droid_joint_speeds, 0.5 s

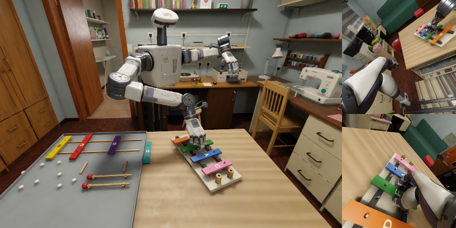R joints 79 50 -100 105 39 -69 91, 583 -246 51, 0 1 -100, 93 -36 0, 26, tips 15 26 124, 24 67 126, 6 67 125, -10 43 56, -22 41 51. L joints 99 68 -76 129 -94 75 -144, 450 201 309, 0 0 -100, -88 48 0, 96, tips 15 12 123, 21 -106 124, 4 -106 125, -13 -107 122, -28 -104 102. Torso joints 708. Base. Camera 935 -762 533, -65 62 -45, 69 72 -1

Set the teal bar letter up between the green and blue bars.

[0.00, 0.00, 0.00, 0.00, 0.00, 0.00, 0.00, 0.63, -0.002, -0.032, 0.007, 0.002, 0.023, 0.003, -0.001, 0.017, 0.003, 0.000, -0.004, 0.007, 0.000, 0.000, 0.000, 0.00, 0.00, 0.00, 0.00, 0.00, 0.00, 0.00, 0.00, 0.000, 0.000, 0.000, 0.000, 0.000, 0.000, 0.000, 0.000, 0.000, 0.000, 0.000, 0.000, 0.000, 0.000, 0.000, 0.000, 0.000, 0.000, 0.000]
